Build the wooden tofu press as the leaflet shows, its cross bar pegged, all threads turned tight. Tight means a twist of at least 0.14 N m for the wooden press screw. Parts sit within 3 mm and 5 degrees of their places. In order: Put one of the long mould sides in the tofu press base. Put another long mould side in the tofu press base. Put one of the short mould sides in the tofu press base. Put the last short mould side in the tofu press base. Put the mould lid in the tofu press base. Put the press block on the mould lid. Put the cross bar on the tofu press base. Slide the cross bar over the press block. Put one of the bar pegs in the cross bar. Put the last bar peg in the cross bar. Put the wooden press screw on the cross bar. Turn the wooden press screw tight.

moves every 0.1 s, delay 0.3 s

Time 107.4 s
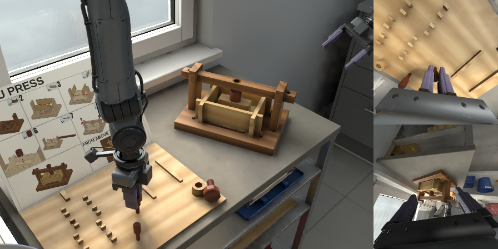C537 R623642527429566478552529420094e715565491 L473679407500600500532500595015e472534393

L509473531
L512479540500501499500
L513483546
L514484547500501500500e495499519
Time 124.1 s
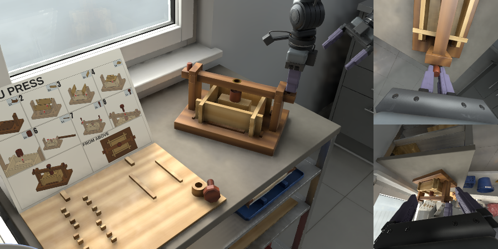C537 R622642527429566478552529420094e715565491 L579648485500600499541501591015e514544479

L500500500500500500522
hold
hold
hold
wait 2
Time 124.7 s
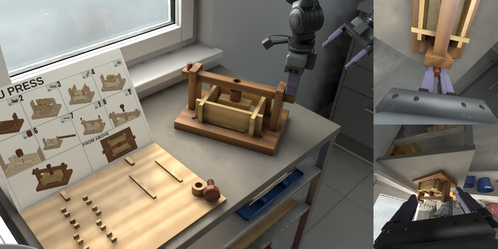C537 R622642527429566478552529420094e715565491 L579649485500600499541501591015e514545479

hold
hold
L500491500500500500514
L499480499501499500500
L495473495502496499500
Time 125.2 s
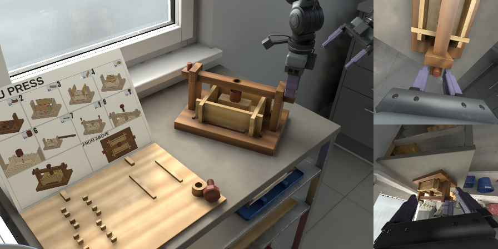C537 R622642527429566478552529420094e715565491 L579649485500600499541501591037e514545479

L491471490503492498500e479485496
L487483484504488496500
L485497481505486495500
L483505478505485495500
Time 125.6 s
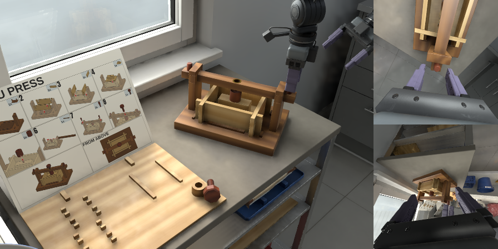C537 R623642527429566478552529420094e715565491 L578640483501600502537498593051e508540479

L482507478506484494500
L482508479506484494500
L482508479506484494500e467503456
L483508479507484494500e468502448
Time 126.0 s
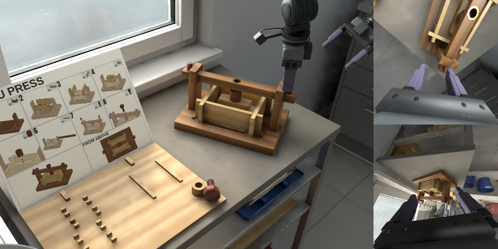C537 R622642527429566478552529420094e715565491 L571638475507599511515488598051e493542465

L482507479506484494500e469505435
L482507478506484494500e474505428
L482507479507484495500e481504428
L481506480507484495500e490503432
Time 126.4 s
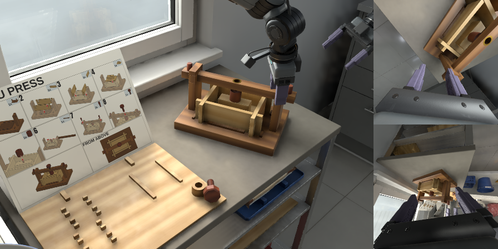C537 R622642527429566478552529420094e715565491 L563642465512597523489479597051e480544441

L480507480507484494500e496502438
L480507480507484494500e501501444
L480507480507484495500e505500449
L480507480507484495500e506499458
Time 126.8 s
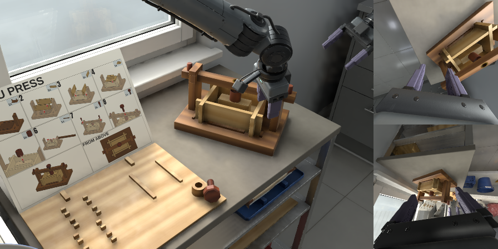C537 R622642527429566478552529420094e715565491 L555645456512593534463473589051e475545412

L480507479508484495500e505498469
L480506480508484495500e506497472
L481506479507484494500e506497475
L481507479506484494500
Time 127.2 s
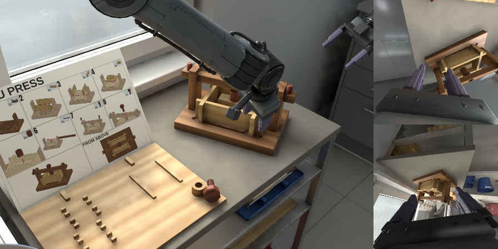C537 R622642527429566478552529420094e715565491 L547647447510589544443469576051e476545396

L481507479506484495500
L481507479506484495500
L480507479507484495500
L479506479507484495500
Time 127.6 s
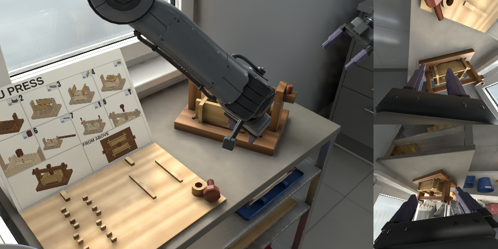C537 R622642527429566478552529420094e715565491 L537651437504583556421468553051e479544385

L481507478506484495500
L481509478506484495500
L482513480506485495500
L485522485504488496500
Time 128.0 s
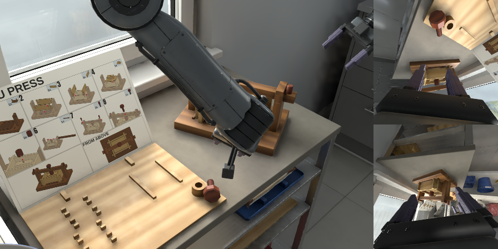C537 R622642527429566478552529420094e715565491 L529653428497577563410471532051e481545381

L490530489503492497500e515524504
L495528495502496499500
L499521499
L499511499
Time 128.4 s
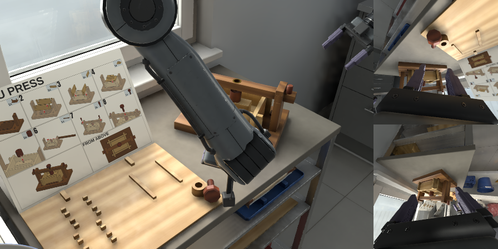C537 R622642527429566478552529420094e715565491 L521660420488573568403476509051e486551379

hold
hold
L500500500
hold
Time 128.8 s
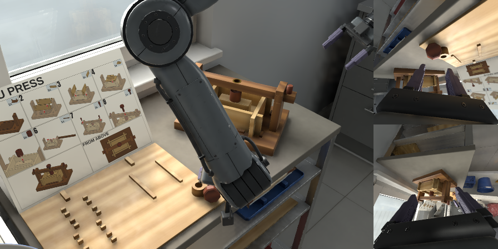C537 R622642527429566478552529420094e715565491 L520669418487571569403477505051e491558380

hold
L501508499
L501517499499501500500
L502522499
L500524499
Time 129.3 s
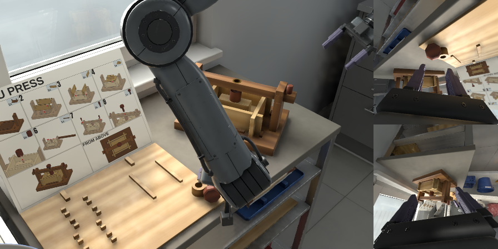C537 R622642527429566478552529420094e715565491 L520669418486571569403477505051e491558380

L500522500
L500518500
L500510499
L500503500
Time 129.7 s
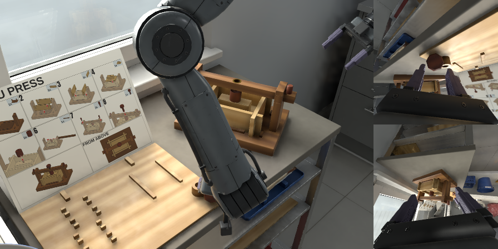C537 R622642527429566478552529420094e715565491 L520678418487572568403477506051e496564381

hold
hold
L500500500500500500460
L500500500500500500460
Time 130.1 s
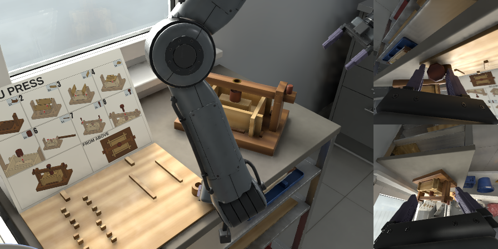C537 R622642527429566478552529420094e715565491 L520683418487572568403477506051e500567382

L500500500500500500460
hold
L500500500500500500460
L500500500500500500490
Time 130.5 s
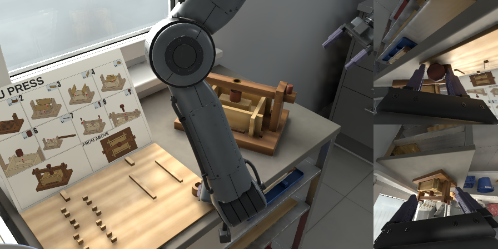C537 R622642527429566478552529420094e715565491 L520683418487572568403477506043e499567382

L500500500500500500490
L500500500500500500490
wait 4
L500490500
L500479502499500500500e484486501
L501471508496500500500e474477504
L504468517493500499500
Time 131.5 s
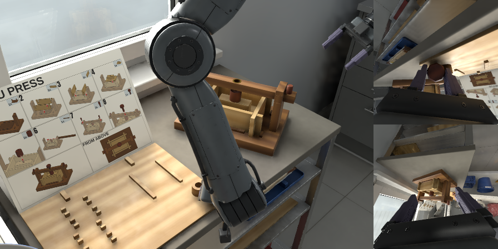C537 R623642527429566478552529420094e715565491 L520682418487572568403477506042e498566381

L507471529488499499500
L510475538484499499500
L512476542482500499500
L512477541481500499500
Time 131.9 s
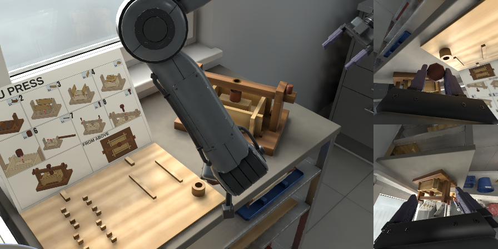C537 R622642527428566478552530420094e715565491 L521670423487578561403478507042e489557383

L509481534484499499500
L507485527488499499500
L507487523489500499500
L506488522490500499500
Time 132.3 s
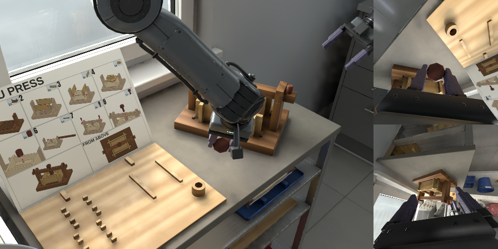C537 R622642527428566478552529420094e715565491 L526659441487592538402482512042e480547388

L505489521491499499500e498505522
L506490519491499499500
L505490518491499500500
L505490518490499500500e510521536
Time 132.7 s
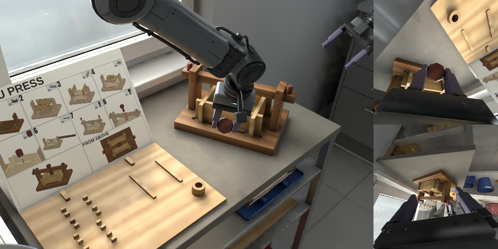C537 R622642527429566478552529420094e715565491 L529653452488597522402485514042e477546398

L506489521489499499500e511519550
L506487524488499500500e512514561
L506487524487498500500e512506565
L508486525487498500500e510490572
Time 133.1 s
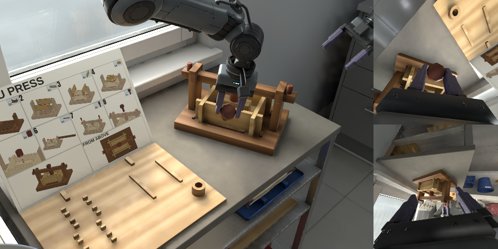C537 R622642527429566478552529420094e715565491 L532647461489599509402488516042e480554413

L508485526487499500500e509474576
L507484527486499500500e511466570
L508481530484498499500e519463568
L511477536482498499500e529459569
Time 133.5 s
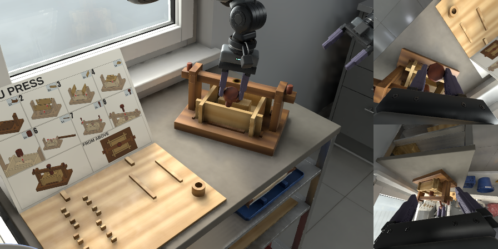C537 R622642527429566478552529420094e715565491 L534641472489599491402491517042e483549443

L512475540481499499500e540457567
L512474541480499499500e550460560
L511484537483498499500e555471549
L509501530487498500500e556487536
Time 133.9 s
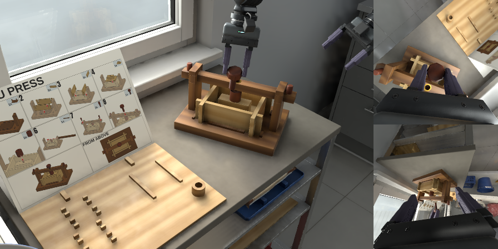C537 R622642527428566478552529420094e715565491 L537632485490595469402495517042e491537465

L506513519492499500500e546500523
L504518508e527504511
L500514502e512503504
L499506500
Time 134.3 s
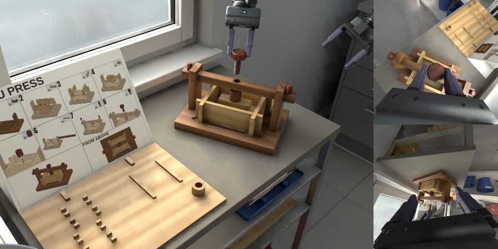C537 R622642527429566478552530420094e715565491 L541628500491584447401500515042e514524487

hold
hold
hold
hold
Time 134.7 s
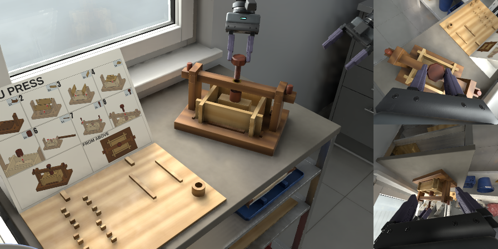C537 R622642527429566478552529420094e715565491 L542633501492584447401500515042e521525490

hold
L501503499
L501505499
L501506500501501500500
L500507500
L500506500
L500505500
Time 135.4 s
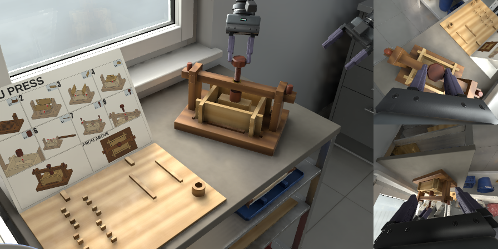C537 R622642527429566478552529420094e715565491 L542635501492584447401500516042e522527490

L500503500
hold
hold
L500503500
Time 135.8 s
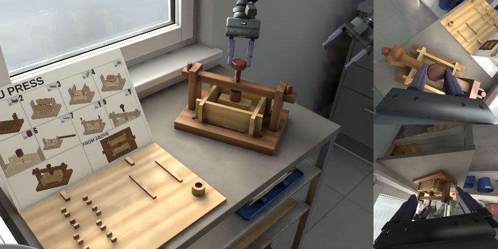C537 R622642527429566478552529420094e715565491 L542637501491585447401500516042e523528490

L500506500
L500507500
L500506500500501501500
L500504500500508501500
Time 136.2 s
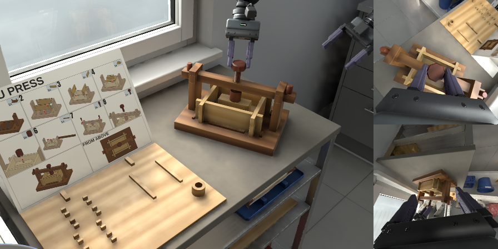C537 R622642527429566478552529420094e715565491 L542638501491585447401500516042e523529490

L500501500500515500500
L500501500500518500500
L500501500500519500500
L500501500500519500500
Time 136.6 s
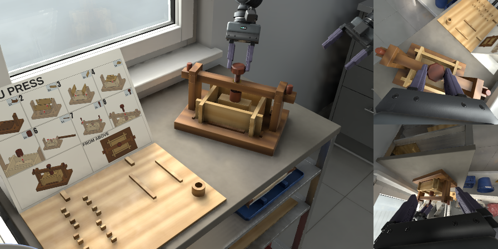C537 R622642527429566478552529420094e715565491 L542640501487584448403500524042e526530490

L500501500500519500500e512493505
L500501500500519500500
L500501500500519500500
L500501500500519500500
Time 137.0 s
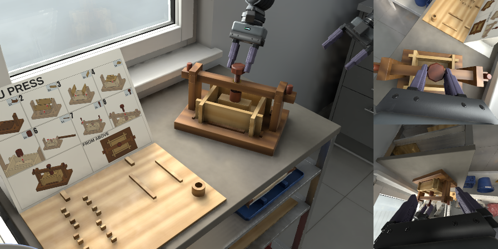C537 R622642527428566478552529420094e715565491 L542640501471584455416500554042e532528493

L500501500500519500500
L500501500500518500500e504499501
L500501501500518500500
L500501501500519500500
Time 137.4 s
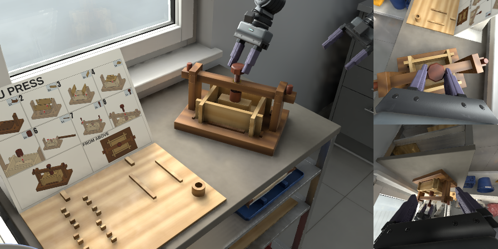C537 R622642527429566478552529420094e715565491 L542640501460584464432500574042e535526494

L500501501500519500500e498502499
L500501501500519500500
L500501500500519500500e497502499
L500501500500519500500e494504498
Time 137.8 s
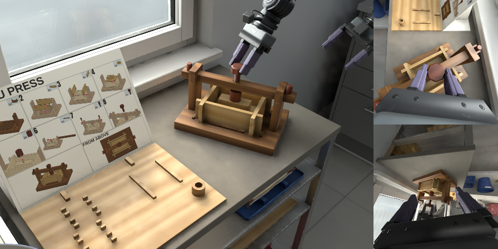C537 R622642527429566478552529420094e715565491 L542640502451584478459500591042e536525494

L500501500500517500500
L500501500500510500500e497502499
hold
hold
